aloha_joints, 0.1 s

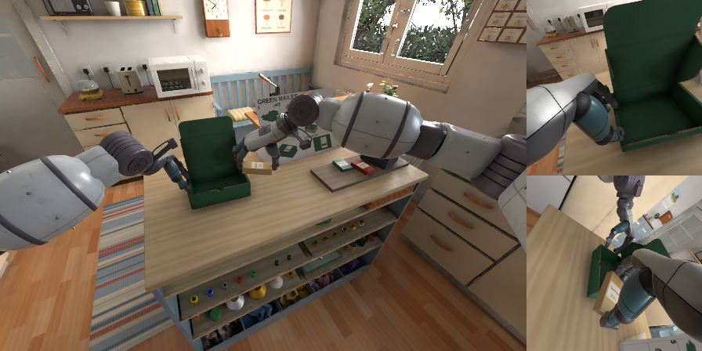R joints 100 57 -73 103 90 -52 -32, 764 -199 147, 27 -1 -96, 35 93 9, 95, tips 22 1 154, 30 115 155, 6 117 155. L joints 93 39 -70 98 50 -64 73, 827 49 89, 0 -38 -92, -99 -10 4, 47, tips 22 -25 153, 31 -93 154, 6 -93 154. Torso joints 460. Base. Head -19 38. Camera 206 -28 552, 75 -26 -61, -33 -95 0
[1.616, 0.675, -1.227, 1.719, 0.874, -1.123, 1.282, 0.39, 0.022, -0.025, 0.153, 0.031, -0.093, 0.154, 0.006, -0.093, 0.154, 1.739, 1.001, -1.276, 1.806, 1.568, -0.902, -0.553, 0.79, 0.022, 0.001, 0.154, 0.030, 0.115, 0.155, 0.006, 0.117, 0.155, 0.460, 0.000, 0.000, 0.000, -0.332, 0.661]

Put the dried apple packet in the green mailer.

[1.603, 0.670, -1.237, 1.711, 0.855, -1.117, 1.291, 0.41, 0.021, -0.023, 0.153, 0.030, -0.093, 0.154, 0.006, -0.092, 0.154, 1.742, 0.888, -1.287, 1.730, 1.569, -0.909, -0.686, 0.67, 0.022, 0.015, 0.154, 0.030, 0.106, 0.156, 0.006, 0.112, 0.155, 0.460, 0.000, 0.000, 0.000, -0.330, 0.661]
